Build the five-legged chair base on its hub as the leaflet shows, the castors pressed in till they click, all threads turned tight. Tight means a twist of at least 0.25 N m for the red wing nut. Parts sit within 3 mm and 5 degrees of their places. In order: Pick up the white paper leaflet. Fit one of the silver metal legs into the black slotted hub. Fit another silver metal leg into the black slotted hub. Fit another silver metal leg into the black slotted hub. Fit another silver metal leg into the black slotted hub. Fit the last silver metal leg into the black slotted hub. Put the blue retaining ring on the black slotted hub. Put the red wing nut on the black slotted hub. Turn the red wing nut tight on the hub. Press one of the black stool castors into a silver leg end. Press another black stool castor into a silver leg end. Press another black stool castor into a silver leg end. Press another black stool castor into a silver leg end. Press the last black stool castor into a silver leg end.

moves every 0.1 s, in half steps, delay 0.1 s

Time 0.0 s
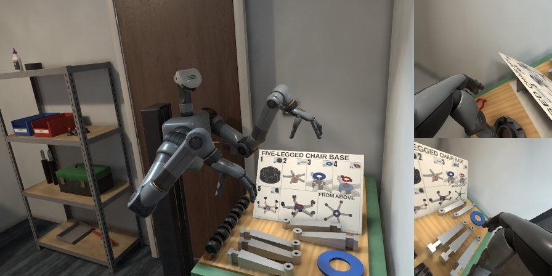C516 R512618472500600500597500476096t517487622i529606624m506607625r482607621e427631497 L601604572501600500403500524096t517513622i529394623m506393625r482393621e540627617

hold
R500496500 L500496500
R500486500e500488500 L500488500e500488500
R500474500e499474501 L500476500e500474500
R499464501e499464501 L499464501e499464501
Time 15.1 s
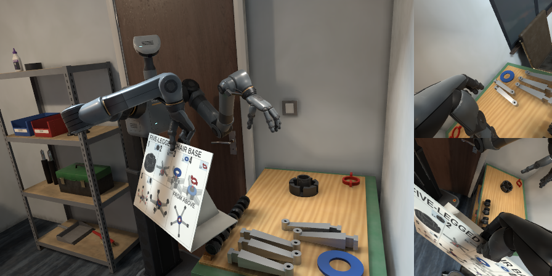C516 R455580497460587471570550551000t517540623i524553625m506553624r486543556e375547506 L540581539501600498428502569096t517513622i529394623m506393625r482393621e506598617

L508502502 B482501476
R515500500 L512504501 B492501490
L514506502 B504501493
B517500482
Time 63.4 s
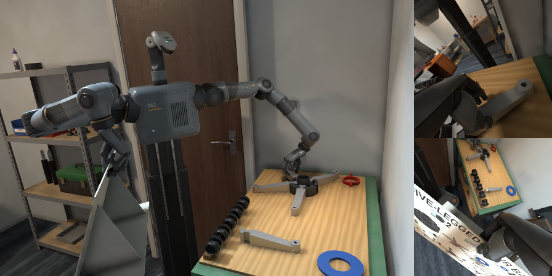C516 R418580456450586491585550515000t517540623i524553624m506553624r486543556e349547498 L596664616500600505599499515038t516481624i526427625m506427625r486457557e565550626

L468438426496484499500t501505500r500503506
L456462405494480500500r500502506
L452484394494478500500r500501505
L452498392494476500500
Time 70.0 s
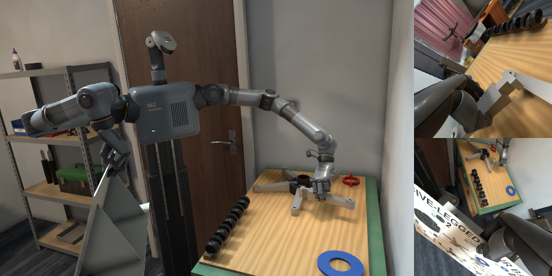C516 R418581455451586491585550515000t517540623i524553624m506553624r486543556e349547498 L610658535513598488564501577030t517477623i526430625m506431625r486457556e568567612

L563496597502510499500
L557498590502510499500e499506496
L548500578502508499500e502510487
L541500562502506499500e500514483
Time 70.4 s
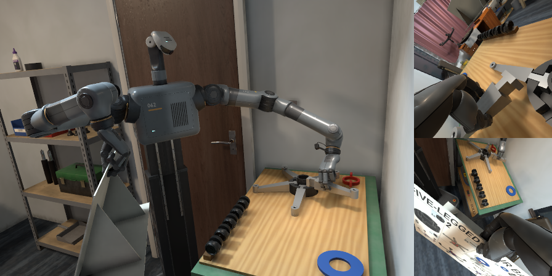C516 R418580456450586491585550515000t517540623i524553624m506553624r486543556e349547498 L622658554512598487569501572030t517477623i526430625m506431625r486457556e567569612

L528504545500504500500e501514478
L517508530e500514483
L509506514502502499500
L502504506
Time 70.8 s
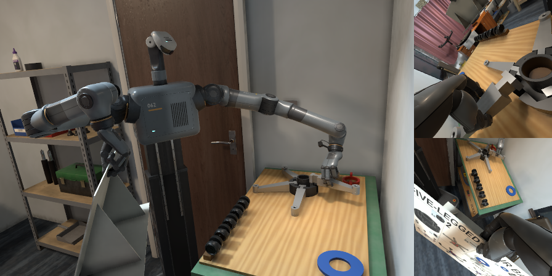C516 R418581456450586491585550515000t517540623i524553625m506553624r486543556e349548498 L627659561512598487571501570030t517477623i526430625m506431625r486457556e567573608

hold
hold
hold
hold
L498502513499498496500
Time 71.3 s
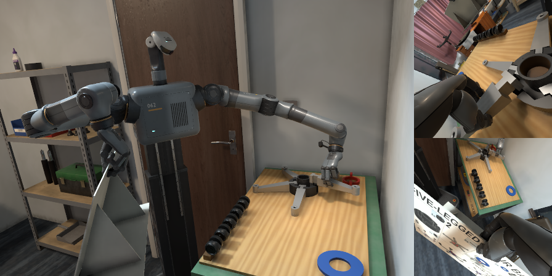C516 R418581456450586491585550515000t517540623i524553624m506553624r486543556e349548498 L627659561512598487571500570030t517477623i526430625m506431625r486457556e567573608

L497506522498496494500
L496506518
L498510507
L500518500
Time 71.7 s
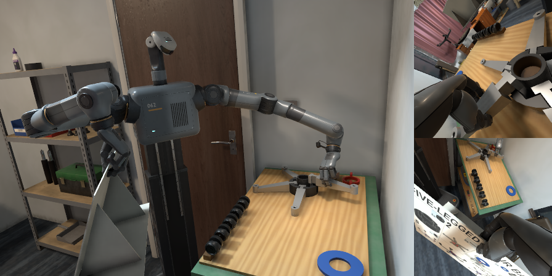C516 R418580456451586491585550515000t517540623i524553625m506553624r486543556e349548498 L626661565515598487570499572030t517477623i526430625m506431625r486457556e567572611

L499526498
L500530500499500498500
L497534503
L498534505
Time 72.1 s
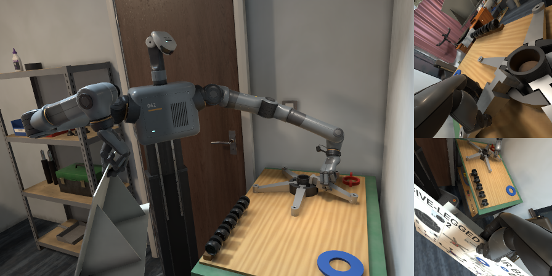C516 R418581455450586491585550515000t517540623i524553625m506553624r486543556e349547498 L626668564515598486570499572030t516476623i526430625m506431625r486457556e566577607

L500530506499500498500
L500526506499500498500
L499528504499500498500
L499528504
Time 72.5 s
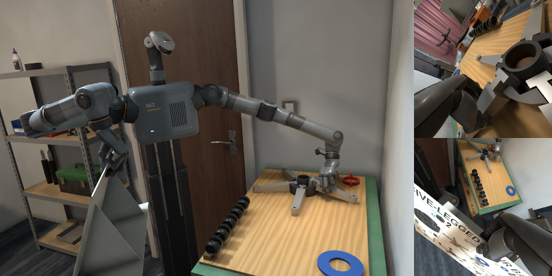C516 R417581456451587491585550515000t517540623i524553624m506553624r486543556e349547499 L626670564517597484570499572030t515477623i526431624m506431624r486457556e565580604

hold
hold
hold
L502506506497500497500
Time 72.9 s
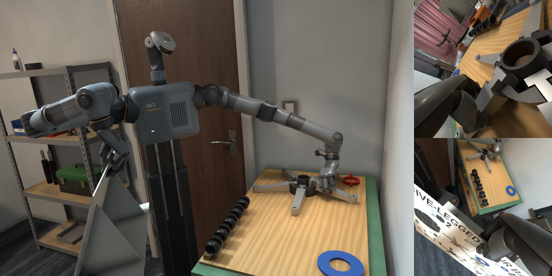C516 R417581456451587491585550515000t517540623i524553624m506553624r486543556e349548498 L626671564517597484570500572030t515477623i526431624m506431624r486457556e565580604

L502496506493500492500
L502488506490500489500
L501478504487500488500
L498476501488500491500e500474532
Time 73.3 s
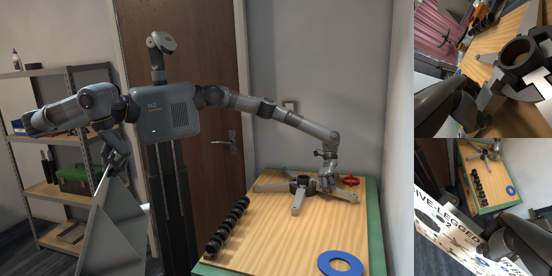C516 R418580456450586491585550515000t517540623i524553625m506553624r486543556e349548498 L627669564524595477570500572030t516477623i526430625m506431625r486457556e564576615

L497482499494500494500
hold
hold
hold
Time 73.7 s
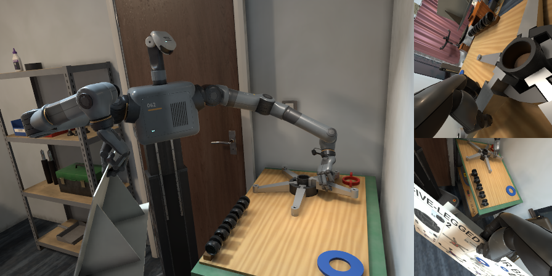C516 R418581455451586491585550515000t517540623i524553624m506553624r486543556e349547498 L626667564526593475570500572030t516477623i526430625m506431625r486457556e565574617

hold
hold
Lt502472491
hold
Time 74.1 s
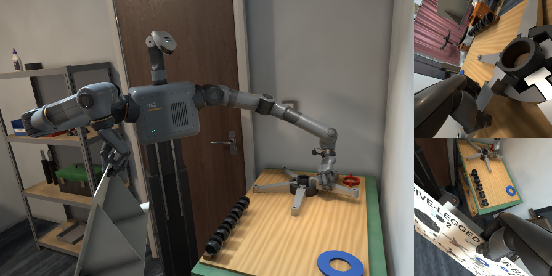C516 R418580456450586491585550515000t517540623i524553624m506553624r486543556e349547498 L626667564526593475570500572030t516477623i526430625m506431625r486457556e565573617

hold
L500498500497504499500
L497500499496506495500
L497506499
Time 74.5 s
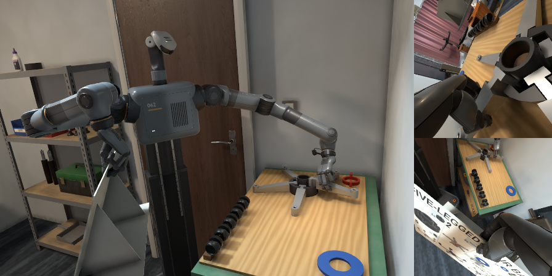C516 R418580456450586491585550515000t517540623i524553624m506553624r486543556e349547498 L626667564527592473571500570030t515477623i526430625m506431625r486457556e564574618

L500512500
L500518500
L500522500
L500522500499500498500
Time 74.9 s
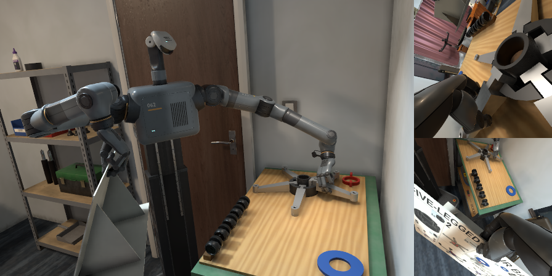C516 R418581456451586491585550515000t517540623i524553624m506553624r486543556e349547498 L626670564527592473571500570030t515477623i526430625m506431625r486457556e564577616

L500522500
L500516500
L498510501497500499500
hold
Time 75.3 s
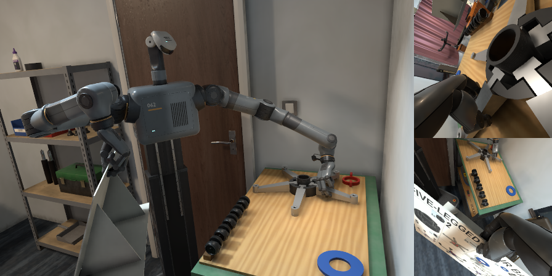C516 R418581456450586491585550515000t517540623i524553624m506553624r486543556e349547498 L626674564528592472571500570030t515477623i526430625m506431625r486457556e563580614

L500500500
hold
hold
L500500500t501486497i499507499m500508498
Lt501500500i500501500m500501500
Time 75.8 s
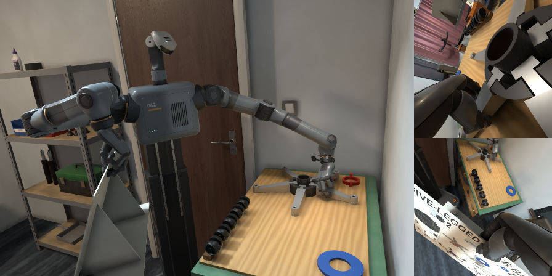C516 R418580456450586491585550515000t517540623i524553624m506553624r486543556e349547498 L626674564528592472571500570030t515477623i526430625m506431625r486457556e563580614

L500498500t500501500i500499500m500499500
L501494502t500501500i500498500m500498500
L501486502t500501500i500498500m500498500
L500472500t500502500i500497500m500497500
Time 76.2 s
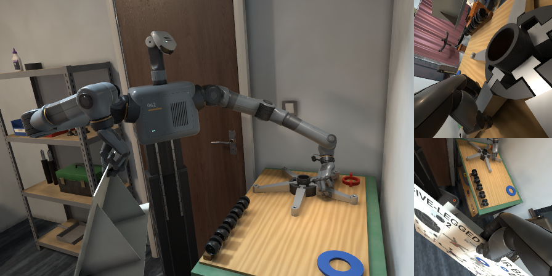C516 R418581455450586491585550515000t517540623i524553624m506553624r486543556e349547498 L626673564528592472571500570035t516479624i526428625m506429625r486457556e563579615

L500454500t500508500i501492500m500492500r500501504
L500442500t501506500i501493500m500492499r500502506
L498448501i500496500m500495499r500502507
L498464501r500501505e506464513
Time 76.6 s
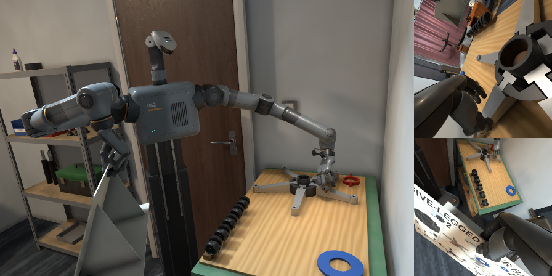C516 R418581456450586491585550515000t517540623i524553624m506553624r486543556e349547498 L626663563529592472571499570048t516485624i526421625m506421625r487459561e564570621

L500482500r500500504e505480502
hold
Lr500500502
hold
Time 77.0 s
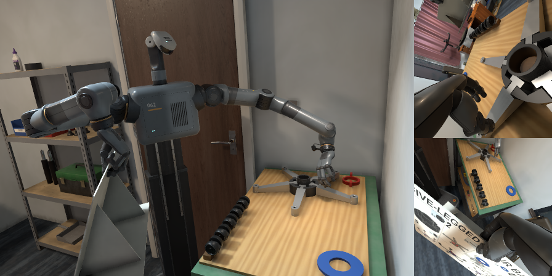C516 R418580455451586491585550515000t517540623i524553624m506553624r486543556e349547498 L626660563528592472571499570049t516486624i527421625m506421624r487460566e565568622

hold
Lt500502501i500496501m500505498
Lt500511501i501488501m500517489
Rt507539477 Lt500520500i502480500m500529472
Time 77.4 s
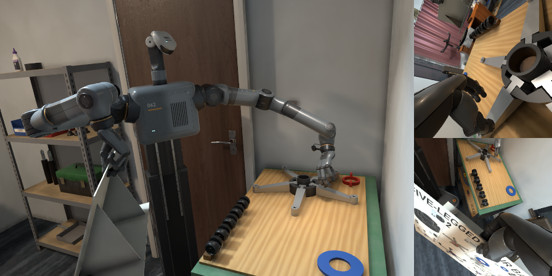C516 R418581456451586491585550515000t517540623i524553624m506553624r486543556e349547498 L626660564528592472571500570050t516488624i527418626m506424623r487460567e565568622

Lt501522498i502480498m500528460
Lt500516497i501487497m500515466
Lm500506480
Lt500503499m500501492
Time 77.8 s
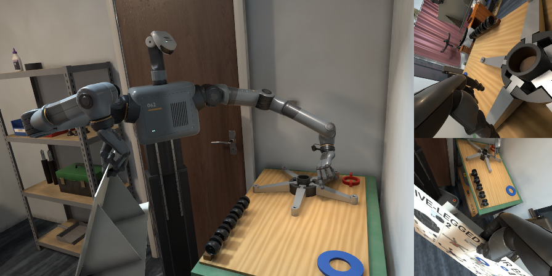C516 R418581456450586491585550515000t517540623i524553624m506553624r486543556e349547498 L626660564528592472571500570069t517511623i529396624m506455580r487460567e565568622

Li500499500
hold
hold
L496484489500496500500t500498501i499508502
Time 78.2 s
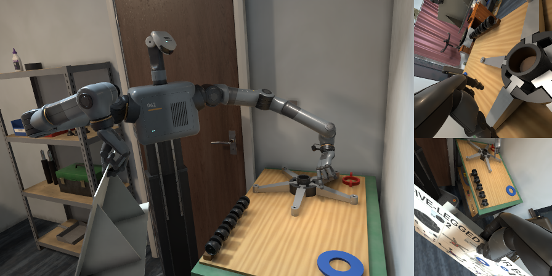C516 R418581456451586491585550515000t517540623i524553624m506553624r486543556e349547498 L626660564528592472571500570071t517513622i529394624m506456576r487460567e565568622

L491468474503490501500t500493502i499513502
L479470446504478505500t500489501i499515499e501470515
L465484419505468507500t500487501i499511496
L459496400505462509500i499510489
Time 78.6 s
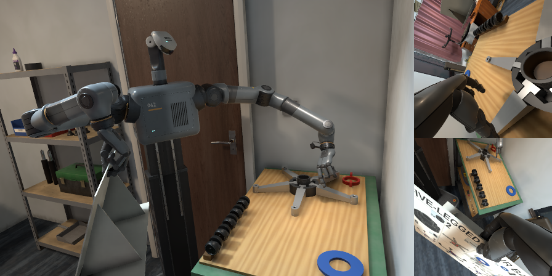C516 R418581456450586491585550515000t517540623i524553624m506553624r486543556e349548498 L623656555529593477562500578056t517505624i527410624m506456576r487460567e565562624

L458504392506460511500i499511486
L457512390506458511500t500497496i500503493
L458512392504458511500t500493491i500503494
L462510403501462510500t500489484
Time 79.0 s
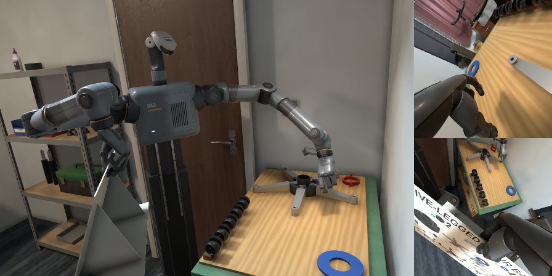C516 R418581455450586491585550515000t517540623i524553624m506553624r486543556e349548498 L613657533527596491536499593041t517495622i527420612m506456576r487460567e568560615

L466508414501466510500t501489495i500505498m500501498r500500499
L465510419500468511500t500502499i500500499m500501499r500501500
L465510417499468509500t500499496i500499500r500500501
L463512413499466509500t500495497i500505498m500500499r500500499
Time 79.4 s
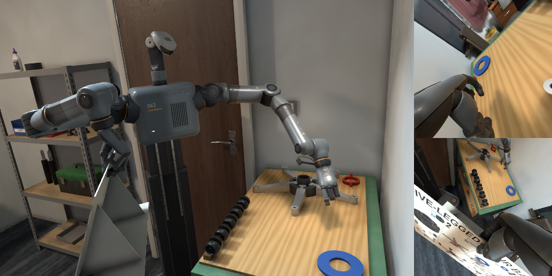C516 R418581456451586491585550515000t517540623i524553624m506553624r486543556e349548498 L606659514520598498511499599031t517487614i527423609m506456574r487460567e570563605

L463514407500462511500t500501498i500499500m500500501r500499500
L463514401500458511500t500500497m500500501
L462514397498456511500i500497501
L461516395496456512500
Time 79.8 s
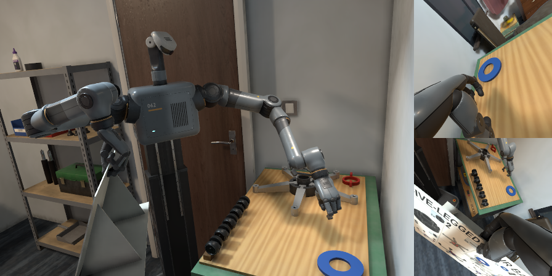C516 R418580456450586491585550515000t517540623i524553624m506553624r486543556e349548498 L597662493512599503483499598029t517485609i527423609m506457575r487459567e566579593

L461516401495458510500
L464518409497460510500
L470518426496466508500
L478516442498474505500
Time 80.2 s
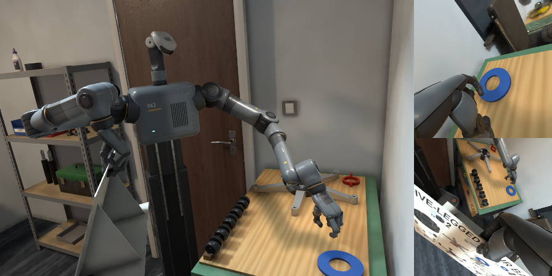C516 R418581455450586491585550515000t517540623i524553624m506553624r486543556e349548498 L588665471503600502455500589029t517485608i527423609m506457575r487459567e556591575

L486516465499482503500
L491514480499490503500
L495512493
L499504498
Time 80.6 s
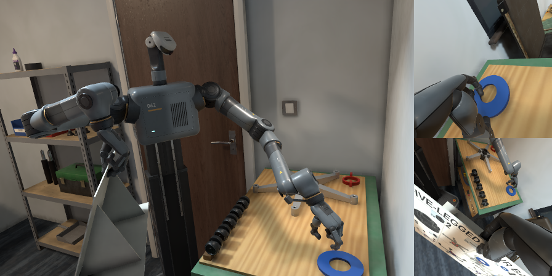C516 R418581455451586491585550515000t517540623i524553624m506553624r486543556e349548498 L585668464500600501445499583029t517485608i527423609m506457575r487459567e551594568

Rt509540477
hold
hold
hold
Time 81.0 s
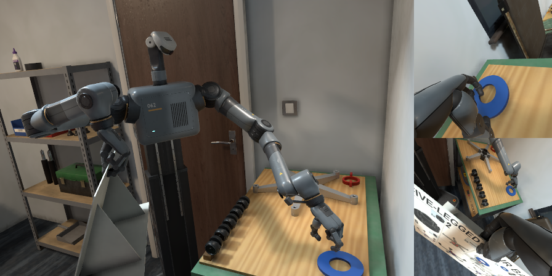C516 R418581456450586491585550515000t517540623i524553625m506553624r486543556e349548498 L585668464500600501445500583029t517485608i527423609m506457575r487459567e551594568

Le481520500
Le468534500
L501502502500498500500e466536499
Le466532495
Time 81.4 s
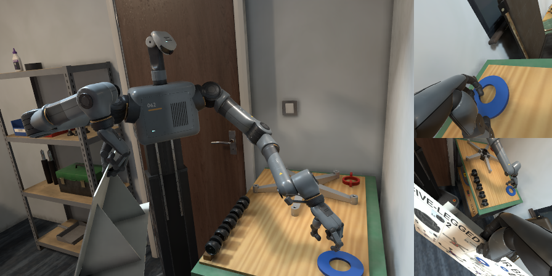C516 R418581456450586491585550515000t517540623i524553624m506553624r486543556e349548498 L585668464500600500445500583029t517485608i527423609m506457575r487459567e546599568

Le464528494
Le463524490
L499502503e460522489
Le464518489
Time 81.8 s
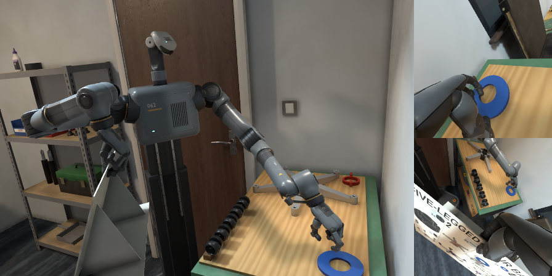C516 R418580455451586491585550515000t517540623i524553624m506553624r486543556e349547498 L585668464500600500444500583029t517485608i527423609m506457575r487459567e538605566

hold
hold
hold
L505510496
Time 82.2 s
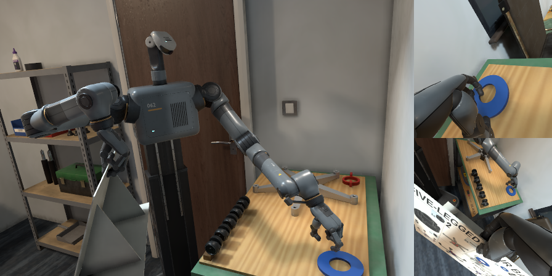C516 R418581455451586491585550515000t517540623i524553624m506553624r486543556e349547498 L585668464500600500444500583029t517485608i527423609m506457575r487459567e536606565

L507524491
L504538492
L501548496
L498542501
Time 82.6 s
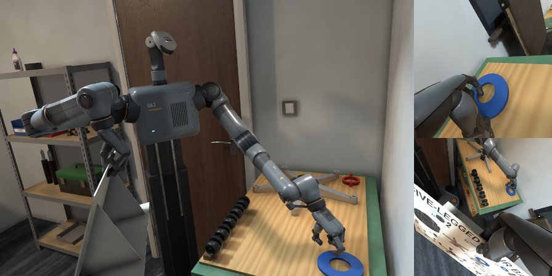C516 R418581455451586491585550515000t517540623i524553624m506553624r486543556e349547498 L586675463500600501444499583029t517485608i527423609m506457575r487459567e534603560

L499526503
L501512502497498499500
hold
L499500503500500500500
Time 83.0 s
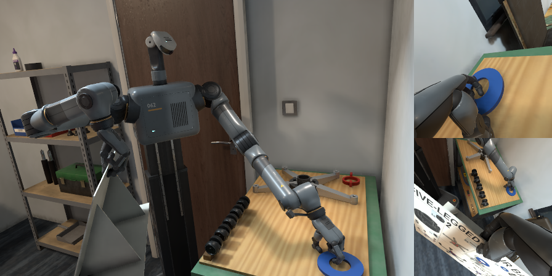C516 R418581456451586491585550515000t517540623i524553624m506553624r486543556e349547498 L586680462500600500444501583029t517485608i527423609m506457575r487459567e533603558

hold
hold
Lt500497500i500503500
Lt500492500i499508500
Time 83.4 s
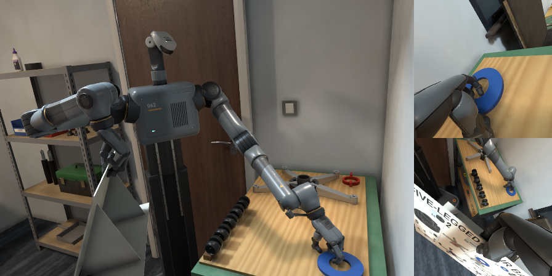C516 R418581455451586491585550515000t517540623i524553624m506553624r486543556e349547498 L586680463500600500444500583029t517484608i527423609m506457575r487459567e533603558

Lt500488500i499512500
Lt500490500i499511500
L500500500t500498500i500500499
Lt501500498i500503497m500500498r500500499
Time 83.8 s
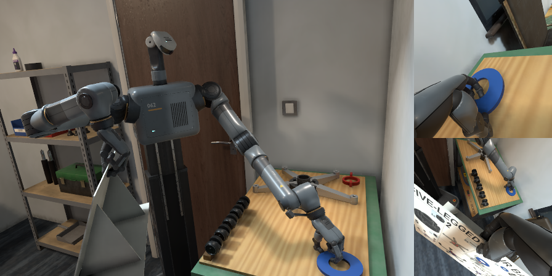C516 R418581456451586491585550515000t517540623i524553624m506553624r486543556e349547498 L586680463500600500444500583018t517477608i526430610m506457575r487459567e533603558

Lt501496497i499508495m500500497r500500497
Lt501493498i499511496m500500497
L501494502i499509497m500500497r500500497
L501478508500498500500t501490498i499511497m500500497r500500497
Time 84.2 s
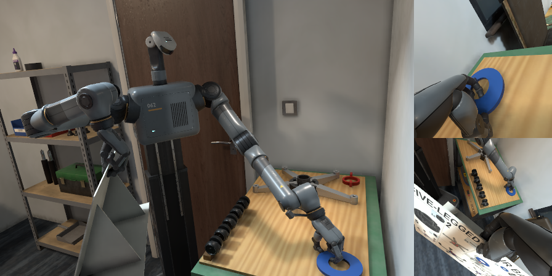C516 R418581455450586491585550515000t517540623i524553624m506553624r486543556e349547498 L586680463500600500444500583017t517478607i526431608m506456572r487459564e533603558

L502462523500494500500m500500497r500500497
L504454554500488500500t502489497i499512496m500500497r500500497
L507454587500482500500m500500497r500500497
L506462608500478500500
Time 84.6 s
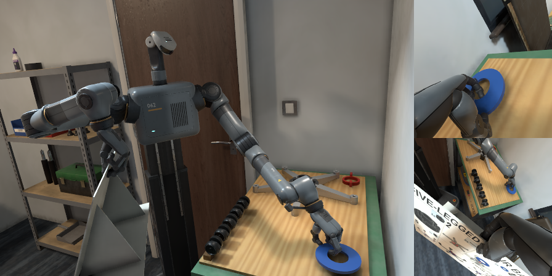C516 R418581455450586492585550515000t517540623i524553624m506553624r486543556e349547498 L586672471500600500438500579017t516477608i526432610m506456568r487459560e535611574

L505472619500474500500m500500497r500499497
L507480623500474500500
L507484623500474500500
L507484623500472500500i499512494m500499498r500499499
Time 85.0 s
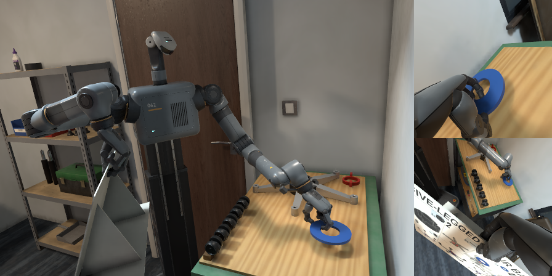C516 R418581456450586491585550515000t517540623i524553624m506553624r486543556e349547498 L588667496501600500425501566017t516477608i526432610m506456565r487458557e531617598

L505484623500472500500
L505484625500474500500
L505484625503474501500
L505482623503472501500
